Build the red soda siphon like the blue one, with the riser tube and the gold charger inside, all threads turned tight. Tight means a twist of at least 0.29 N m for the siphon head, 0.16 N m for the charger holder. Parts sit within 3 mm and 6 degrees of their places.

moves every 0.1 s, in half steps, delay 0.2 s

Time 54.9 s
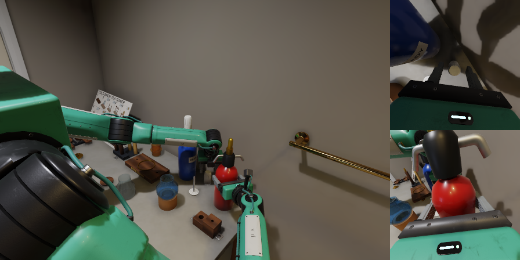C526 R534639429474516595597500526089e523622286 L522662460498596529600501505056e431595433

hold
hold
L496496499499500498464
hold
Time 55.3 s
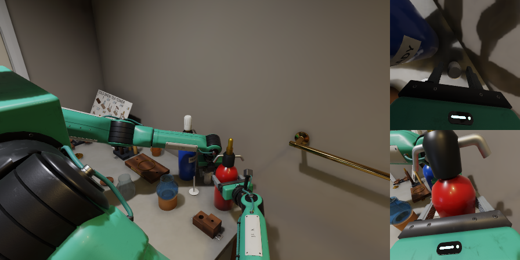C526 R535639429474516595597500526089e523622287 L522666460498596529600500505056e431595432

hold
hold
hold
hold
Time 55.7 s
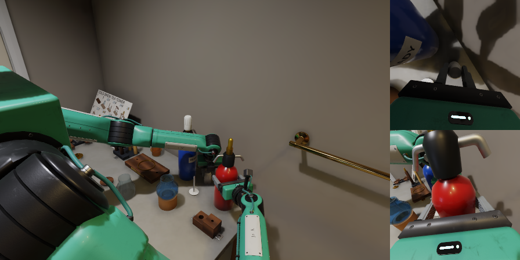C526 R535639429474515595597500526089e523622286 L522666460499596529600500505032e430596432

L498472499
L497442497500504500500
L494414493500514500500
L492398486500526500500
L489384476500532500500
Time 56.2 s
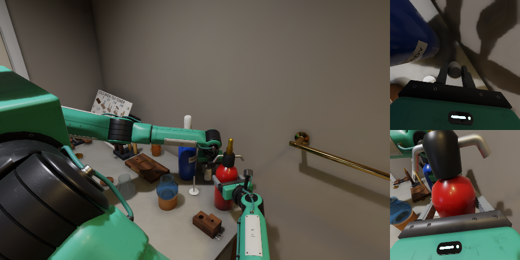C526 R535639429474515595596500526089e523622287 L522656459500596529600500500032e428593437

L486378467500536500500
L486380460500540500500
L489380455498546501500e487466529
L494380450498554501500
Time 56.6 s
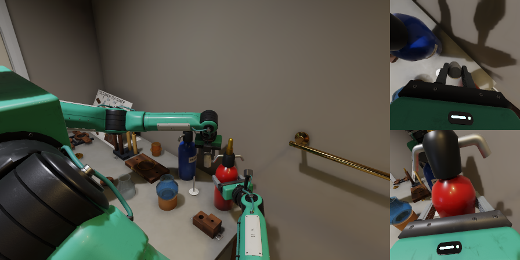C526 R534639429474515595596500526089e523622287 L520631453508595529597500475032e421587447

L499384446500560500500
L508386441500562500500
L517388437500562500500
L527390434500558500500
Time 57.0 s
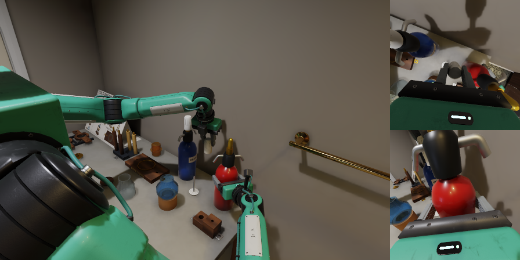C526 R535639429474515595597500526089e523622286 L520607442519595523578500437032e421577452

L531396435498552501500
L536408437498548501500
L534424444500544500500
L526458459499536498500
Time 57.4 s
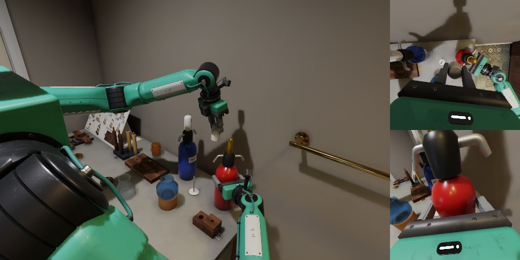C526 R534639429474515595596500526089e523622287 L527585428525596514547500412032e429564449

L515488473499530498500
L505502488
L499500496500506500500
hold
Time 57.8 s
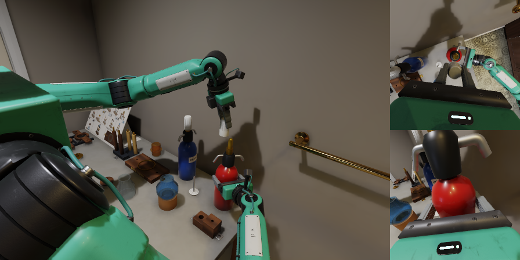C526 R535639429474516595597500526089e523622287 L531581421528596508527500404032e432561447

hold
hold
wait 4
L518508505
L536518510502500499500
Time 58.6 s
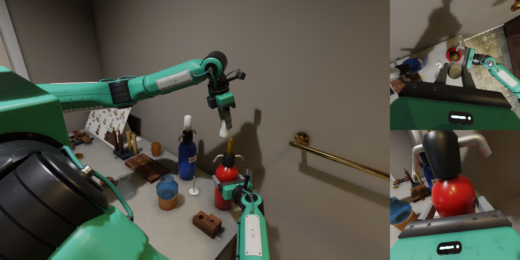C526 R535639429474515595597500526089e523622287 L532581421528596508527500404032e432561446

L534528509
L518536505e508522485
L503542503
L496542501
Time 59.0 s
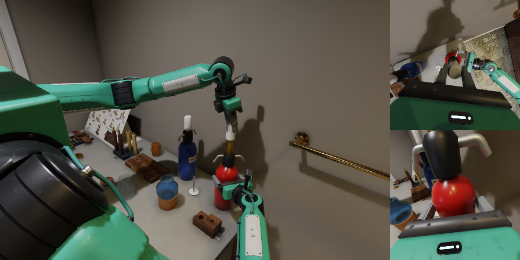C526 R535639429474515595596500526089e523622287 L538587423527596509526501404032e436562443

L496536499
L496528499
L496522499
L496520499
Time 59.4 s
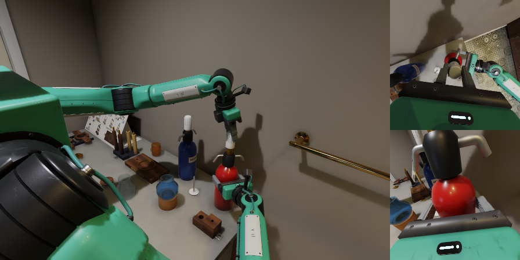C526 R534639429474515595597500526089e523622287 L538595423528596509526501404032e435567443

L498512499
hold
hold
L496504501500500500524
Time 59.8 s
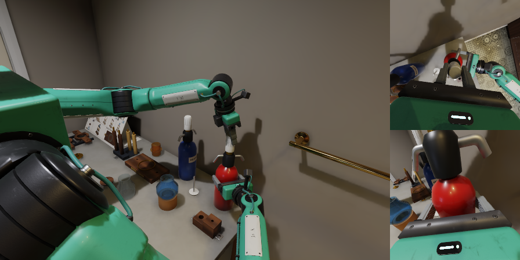C526 R535639429474515595597500526089e523622287 L538598423528596509526501404032e434568443

hold
hold
hold
L496494499499486502500
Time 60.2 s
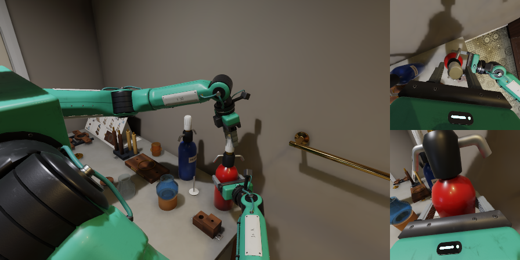C526 R535639429474516595597500526089e523622287 L538599423528596509526501404056e434569443

L495494497495462510500
L493494498490436517500
L493496498485416521500
L491496498483404520500
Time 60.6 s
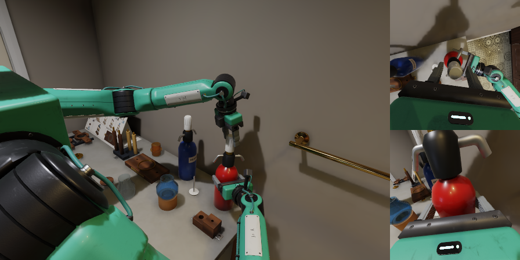C526 R534639429474515595597500526089e523622287 L538598423519598511550500414056e438567439

L493496498482400516500e533474461
L494496500482398509500e521468479
L494496502487396504500
L496496501492396500500
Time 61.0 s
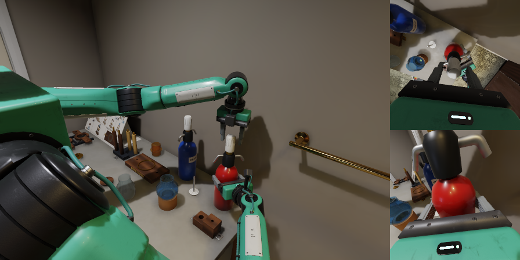C526 R535639429474515595596500526089e523622287 L537598423501600504595500469056e444562432

L498498499496396499500e505490496
L498498499498408501500
L496496499500428500500
L495498497500454500500
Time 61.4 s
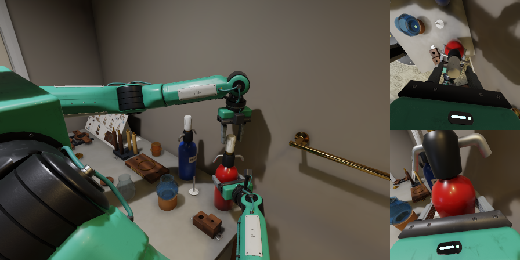C526 R534639429474515595596500526089e523622287 L537598423500600500591500542056e445560432

L496498499500478500500
hold
hold
L494500500
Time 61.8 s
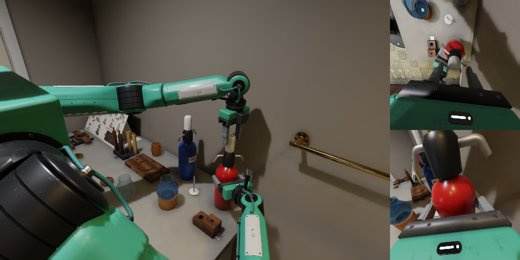C526 R535639429474515595596500526089e523622287 L537598423500600500580500560056e445561432

L491504498
hold
L494500500500500500468
hold
hold
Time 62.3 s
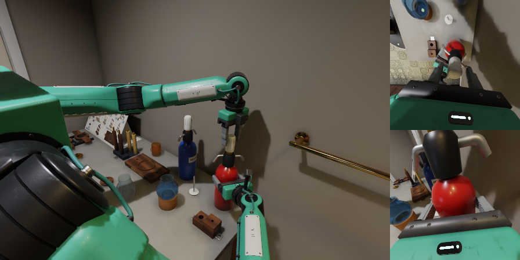C526 R534639429474515595597500526089e523622287 L537599423500600500580500560056e444562432

hold
hold
hold
L496498499500510500500
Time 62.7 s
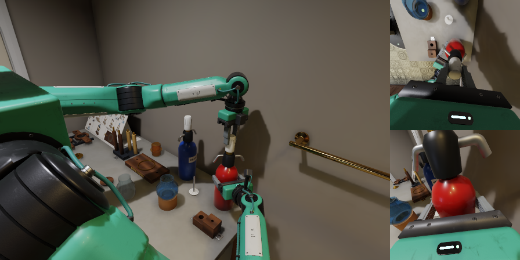C526 R535639429474515595597500526089e523622287 L537599423500600500580500560032e444562432

L496498499500550500500
L496498499500594500500
L498498499500616500500
L496498499500620500500
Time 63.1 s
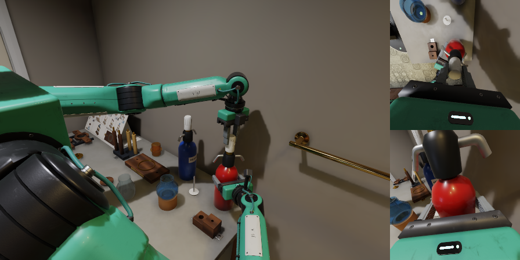C526 R534639429474515595597500526089e523622287 L537599423500600500592500538032e444560433

L496496499500622500500
L496496499500622500500
L496498499500622500500
L496496499499622498500
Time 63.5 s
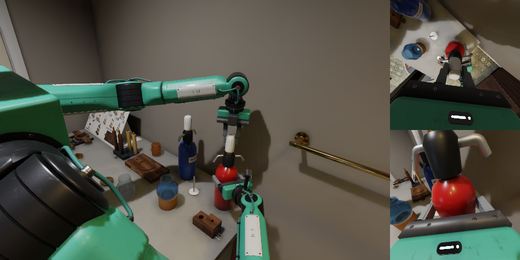C526 R534639429474515595597500526089e523622286 L537599423500600501588501452032e444557434

L496496499500622500500
L496498499500620500500
L495498497498620501500e502502493
L494496500498620501500
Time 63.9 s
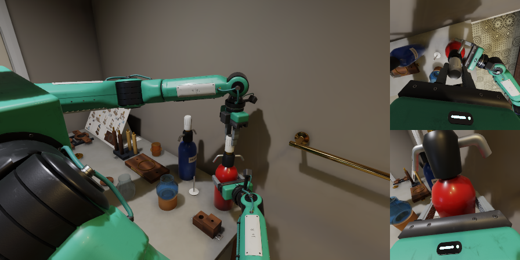C526 R534639429474516595596500526089e523622287 L537599423500600501517501402032e444555434

L494496500498622501500
L494496500498622501500
L496498499500622500500
L496498499500622500500
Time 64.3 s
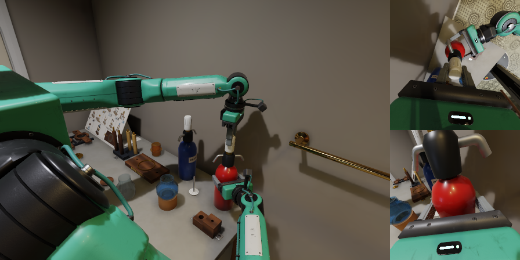C526 R534639429474516595597500526089e523622287 L537599423500600501434501425032e443555435

L496496499498622501500
L494496500498622501500
L496496499500622500500
L496496499500622500500
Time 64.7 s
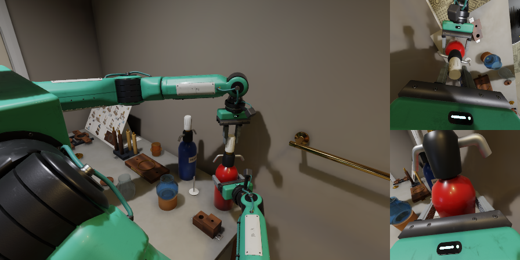C526 R535639429474516595597500526089e524621287 L537599423500600501400500504032e443553435

R498496499 L496496499500622500500
L496496499500614500500
L496496499500570500500
L496496499500526500513
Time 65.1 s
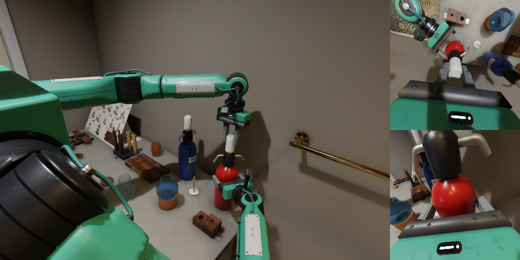C526 R535639429474516595597500526089e523622287 L537599423500600501441500581032e443551435

hold
hold
hold
L496498499500492500500
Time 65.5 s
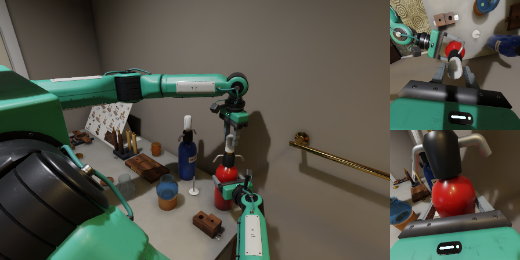C526 R535639429474515595596500526089e523622287 L537599423500600501459499591045e443551435

L496498499500450500500e508512491
L496498499500406500500
L496500499500384500500
L496498499500380500500
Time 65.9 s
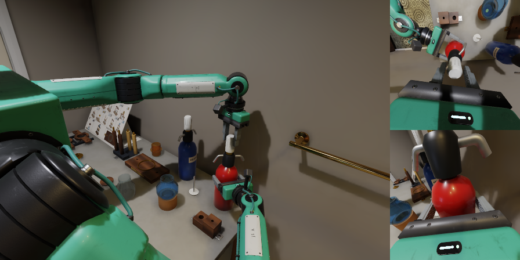C526 R535639429474515595596500526089e523622287 L537599423500600501430500571045e443552435

L496498501500378500500
L498498501500378500500
L496498499500378500500
L496498499500380500500
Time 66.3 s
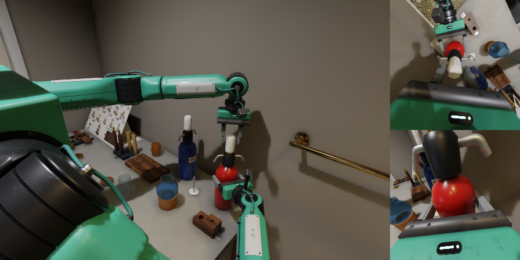C526 R535639429474515595596500526089e523622287 L537599423500600501401500490045e443553435

L496498499500380500500
L496496499500378500500e506512492
L496496499500378500500
L496498499500378500500
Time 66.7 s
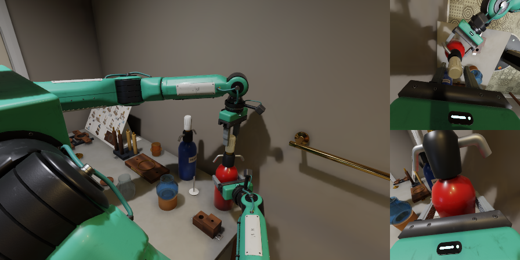C526 R535639429474515595597500526089e523622287 L537599423500600500445500416045e443555435

L498498499500378500500
L496498499501378502500
L496498499501378502500
L496498501500378500500e507516490
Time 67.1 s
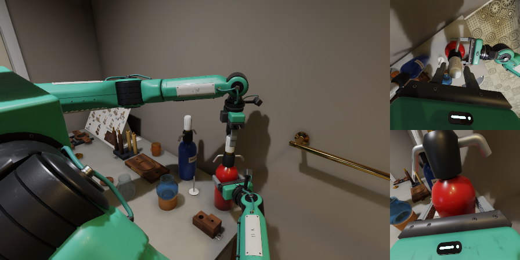C526 R535639429474515595596500526089e523622287 L537599423500600500531500405045e443556434

L496498501502380499500
L496498499502380499500
L496498499500378500500
L496498499500378500500
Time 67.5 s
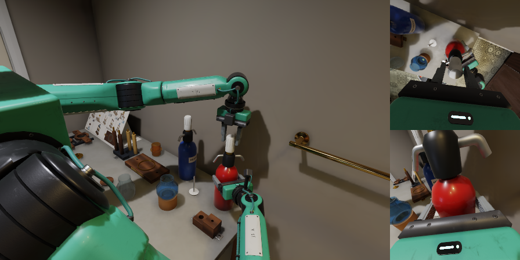C526 R535639429474515595596500526089e523622287 L537599423500600501594500465045e444559433

L496498499500378500500
L496496499500386500500
L496496501500428500500
L498498499500474500479
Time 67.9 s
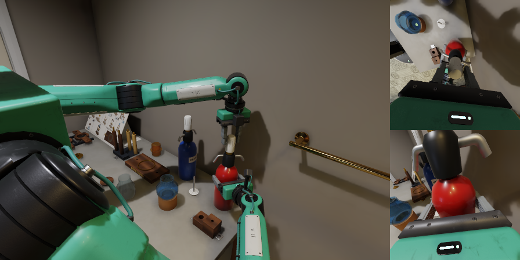C526 R535639429474515595596500526089e523622287 L537599423500600501586500550045e444561433

hold
L496498499
hold
hold
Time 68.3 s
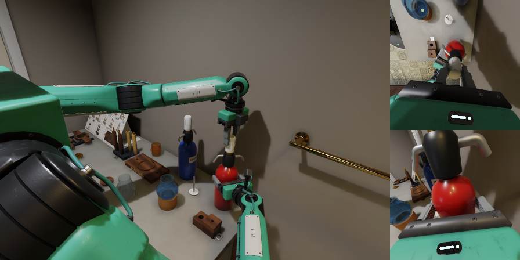C526 R535639429474515595597500526089e523622287 L537599423500600501580500560033e444561433

hold
L496498499500550500500
L496498499500600500500
L496498499500620500500
L496498499500620500500
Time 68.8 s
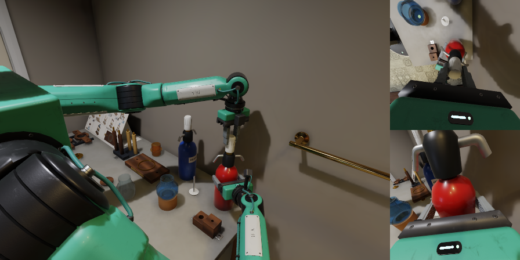C526 R535639429474515595597500526089e523622287 L537599423500600501596500528033e444560433

L496498499500622500500e503498495
L496498499500622500500
L496498499500620500500
L496498499500622500500
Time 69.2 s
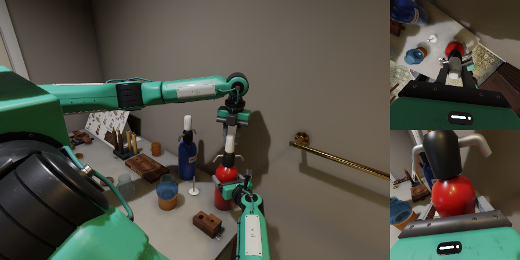C526 R534639429474515595596500526089e523622286 L537599423500600501582501443033e444558434

L494498500500622500500
L494498500500622500500
L496498499500620500500
L496498499500620500500
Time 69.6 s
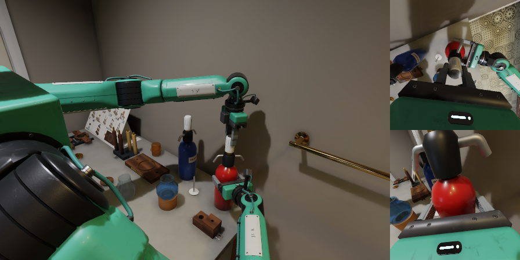C526 R534639429474516595596499526089e524622287 L537599423500600501506501400033e443556435

L496498499500622500500
L496498499500622500500
L496498499500622500500
L496498499500622500500e505498494
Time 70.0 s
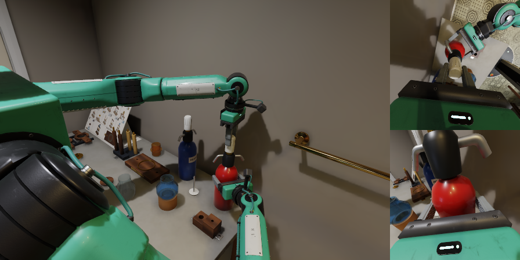C526 R534639429474516595596500526089e524622287 L537599423500600501426501432033e443554435

L496498499500622500500
L496498499500622500500
L496498499500622500500
L494498500500622500500
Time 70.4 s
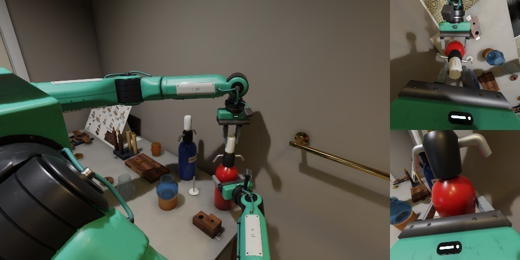C526 R535639429474516595597500526089e524622286 L537599423500600501401500516033e443553435

L496498499500622500500
L496498501500614500500
L496498499500572500500
L496498499500526500512
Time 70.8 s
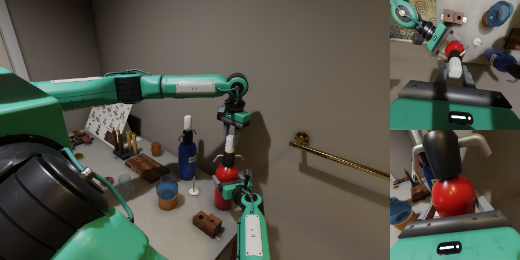C526 R535639429474516595597500526089e524622286 L537599423500600501449499586033e443551435

L496498499500504500500
hold
hold
L496496499500492500500
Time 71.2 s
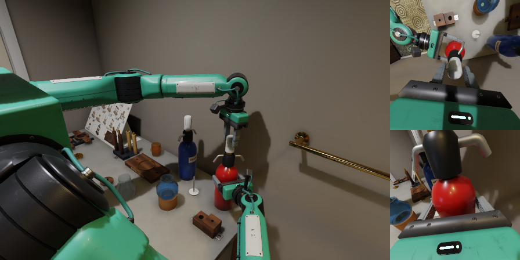C526 R535639429474516595597500526089e524622286 L537599423500600501459499591045e443551435

L496496499500450500500
L496498499500406500500e506512492
L496498499500384500500
L496498499500378500500
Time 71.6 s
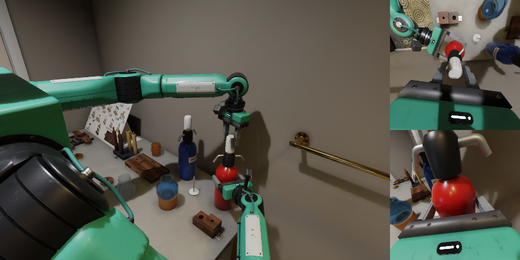C526 R535639429474515595596500526089e524622286 L537599423500600501430499572045e443552435

L498498499500378500500
L498498499500380500500
L496498499500380500500
L496498501500378500500
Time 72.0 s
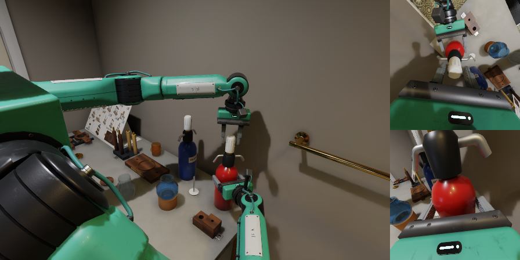C526 R535639429474515595596500526089e523622287 L537599423500600500400500490045e443553435

L496498501500378500500e506512492
L496496499500378500500
L496498499500380500500
L496496499502380499500
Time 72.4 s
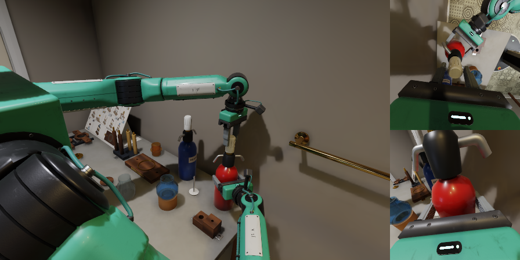C526 R535639429474516595597500526089e523622287 L537599423500600500446500416045e443555435

L496498499501378502500
L496498499500380500500
L496498499500380500500e506512492
L496498501500378500500
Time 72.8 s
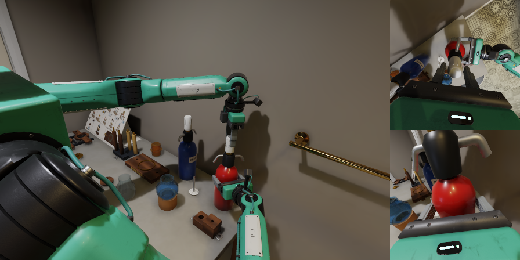C526 R535639429474515595597500526089e523622287 L537599423500600500531500405045e443556434

L498498499501378502500
L496496499501378502500
L496496499502378499500
L496498501502378499500e504514491
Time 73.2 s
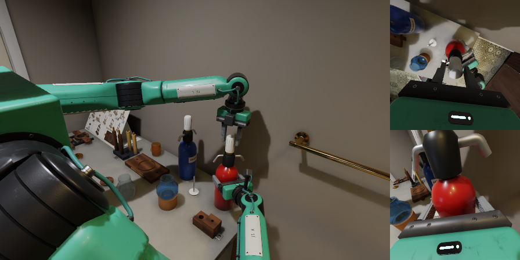C526 R535639429474515595596500526089e523622287 L537599423499600500594501465045e444558433

L496498501500380500500
L496498499500388500500
L496498499500428500500
L496498499500474500479
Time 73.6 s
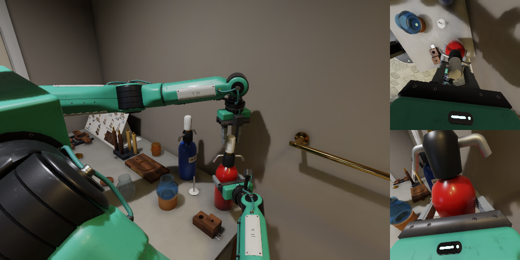C526 R535639429474516595597500526089e523622287 L537599423500600501587500550045e444561433

L496498499500496500500
hold
hold
hold
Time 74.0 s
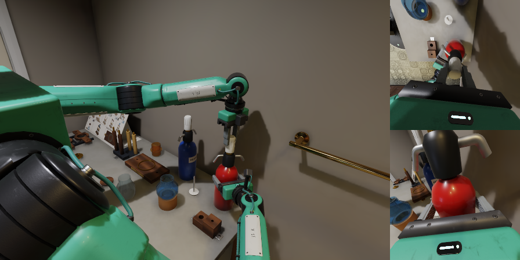C526 R535639429474515595596500526089e523622287 L537599423500600501580500560033e444561433

hold
L498498499500550500500
L498498499500600500500
L496498499500620500500
L496498499500620500500
L496498499500622500500
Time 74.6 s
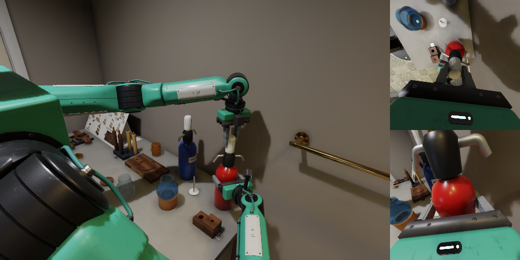C526 R535639429474515595597500526089e523622287 L537599423500600501598500518033e444559433

L495498497498622501500e501496496
L495498497498622501500
L496498499500622500500
L494498500498622501500
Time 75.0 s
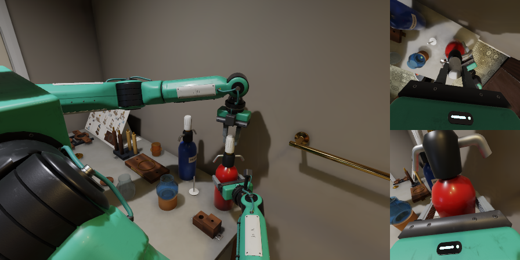C526 R534639429474515595597500526089e523622286 L537599423500600501575501434033e444557434

L494498500498622501500
L494498500500622500500
L496498499500620500500
L496498499498622501500
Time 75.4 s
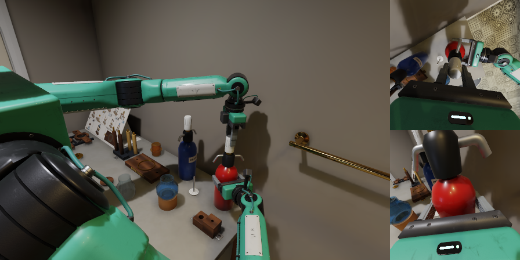C526 R534639429474516595596499526089e524622287 L537599423500600501495501400033e443555435

L496498499500622500500
L494498500500622500500e507502494
L494498500498620501500
L494498500500620500500
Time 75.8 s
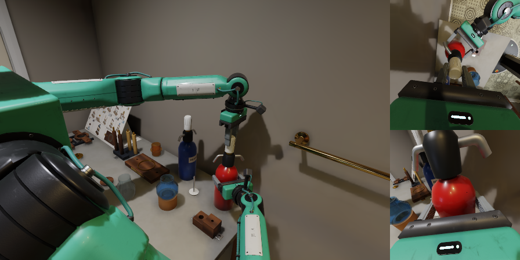C526 R534639429474516595596500526089e523622287 L537599423500600501419501441033e443554435

L496498499500622500500
L496498499500622500500
L496498499500622500500
L496498499500620500500
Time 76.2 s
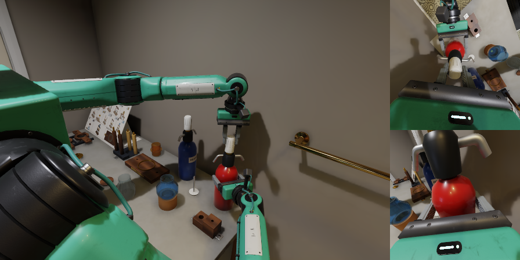C526 R535639429474516595597500526089e523621287 L537600423500600501404500527033e443553435

L496498499500612500500
L496496499500572500500
L496496499500528500512
hold
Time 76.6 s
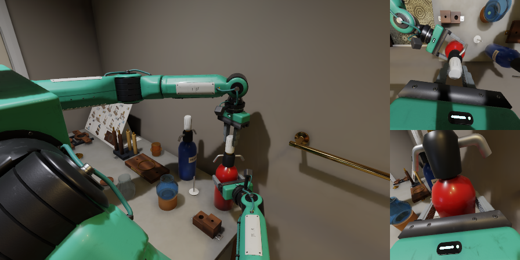C526 R535639429474515595597500526089e523622287 L537600423500600501454499589033e443551436

hold
hold
L496498499500492500500
L496498501500450500500
